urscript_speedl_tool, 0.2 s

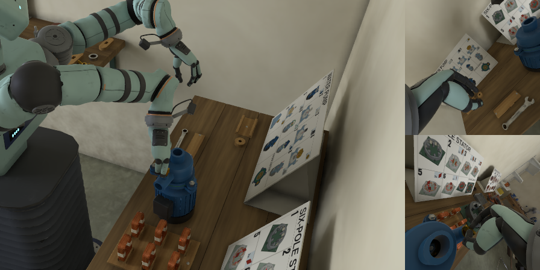R -41 726 667, -1 100 -1, 2 -1 -100, 1, tips 16 28 90, 16 45 92, 6 38 53. L 2 671 978, 0 100 1, -93 0 36, 16, tips 13 -25 105, 18 -53 105, 3 -54 105. Base. Camera 938, 5 67 74, 100 -8 0

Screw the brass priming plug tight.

speedl(in_tool([0.000, 0.000, 0.000, 0.00, 0.00, 0.00]), a=5) # right
rq_move(243) # right
set_thumb([0.001, -0.010, 0.001]) # right
set_index([0.000, 0.010, 0.001]) # right
set_middle([0.000, 0.000, 0.000]) # right
speedl(in_tool([0.000, 0.000, 0.000, 0.00, 0.00, 0.00]), a=5) # left
rq_move(205) # left
set_thumb([0.000, 0.000, 0.000]) # left
set_index([0.000, 0.000, 0.000]) # left
set_middle([0.000, 0.000, 0.000]) # left
set_base([0.000, 0.000, 0.00])
